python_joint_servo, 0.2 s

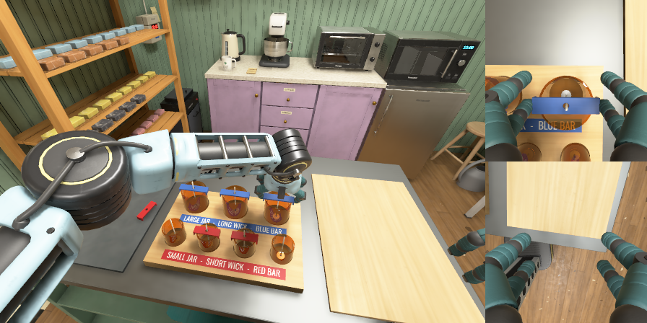R joints 80 118 -51 140 -69 94 -61, 283 -382 232, 20 -1 -98, -4 -100 0, 76, tips 19 -46 131, 19 46 131, -19 46 131, -19 -47 131. L joints 101 -8 -108 67 -96 65 -24, 555 -122 109, 43 -9 -90, -21 -98 0, 74, tips 19 45 131, 19 -45 131, -19 -47 131, -19 47 131. Torso joints 714. Base. Camera 139 -6 546, 78 -3 -62, -4 -100 0
right.servo_j([1.391, 2.059, -0.889, 2.447, -1.209, 1.648, -1.069])
right.gripper.move(0.076)
right.move_thumb(0.019, -0.046, 0.131)
right.move_index(0.019, 0.046, 0.131)
right.move_middle(-0.019, 0.046, 0.131)
right.move_ring(-0.019, -0.047, 0.131)
left.servo_j([1.768, -0.136, -1.880, 1.163, -1.677, 1.136, -0.413])
left.gripper.move(0.074)
left.move_thumb(0.019, 0.045, 0.131)
left.move_index(0.019, -0.045, 0.131)
left.move_middle(-0.019, -0.047, 0.131)
left.move_ring(-0.019, 0.047, 0.131)
torso.move(0.714)
base.move(0.000, 0.000, 0.000)

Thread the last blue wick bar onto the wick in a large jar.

right.gripper.move(0.077)
right.move_thumb(0.018, -0.046, 0.132)
right.move_index(0.019, 0.047, 0.131)
right.move_middle(-0.019, 0.047, 0.131)
left.servo_j([1.759, -0.138, -1.887, 1.161, -1.685, 1.128, -0.408])
left.gripper.move(0.075)
left.move_index(0.019, -0.046, 0.131)
left.move_middle(-0.019, -0.030, 0.131)
left.move_ring(-0.019, 0.030, 0.131)
